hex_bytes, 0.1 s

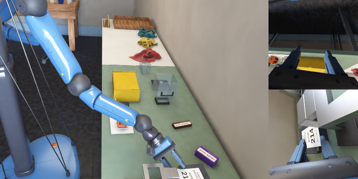R 240 736 601, 68 57 -46, -69 72 -12, 40. L -366 732 1301, 56 83 -8, 14 0 99, 66. Base. Camera 837, 5 54 84, 100 -9 0

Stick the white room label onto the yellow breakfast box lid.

800800800800800800FEC8008008008008008004D4800800800
